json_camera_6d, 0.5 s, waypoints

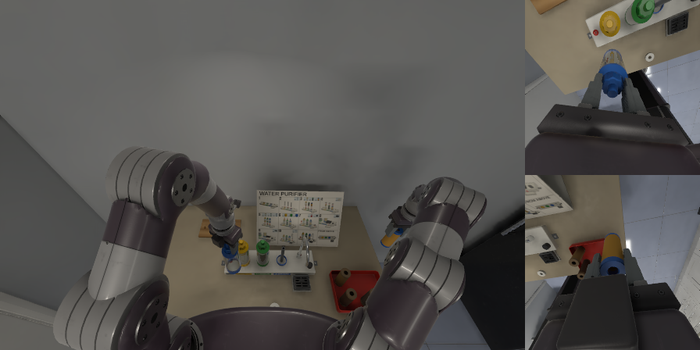R 525 228 811, 0 71 70, 100 0 0, 39. L -114 244 700, 0 72 70, 85 36 -37, 36. Base. Camera 1014, 0 -71 -70
{"right": {"position": [0.525, 0.228, 0.811], "rotation": [0.002, -0.700, 0.714, 1.000, -0.002, -0.004], "gripper": 0.039}, "left": {"position": [-0.114, 0.244, 0.700], "rotation": [0.519, -0.597, 0.611, 0.855, 0.360, -0.374], "gripper": 0.036}, "base": [0.000, 0.000, 0.000]}

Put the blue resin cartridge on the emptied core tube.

{"right": {"position": [0.477, 0.166, 0.751], "rotation": [0.029, -0.696, 0.717, 1.000, 0.015, -0.026], "gripper": 0.029}, "left": {"position": [-0.114, 0.244, 0.699], "rotation": [0.519, -0.598, 0.611, 0.854, 0.359, -0.376], "gripper": 0.000}, "base": [0.000, 0.000, 0.000]}
